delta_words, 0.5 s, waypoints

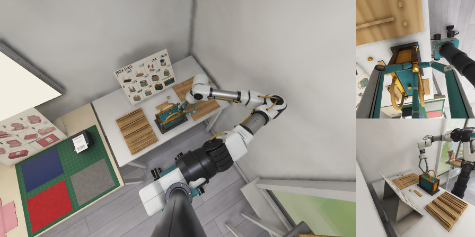R 39 974 429, -27 95 -16, -17 -20 -96, 26, tips 0 -19 199, 17 9 199, -17 10 199. Base. Camera 1124, 0 93 36, 100 0 0

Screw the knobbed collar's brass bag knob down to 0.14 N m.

R up 1 tipaway 19 ccw 68 tipleft 11t500501500i499500500m500500500 B500500500
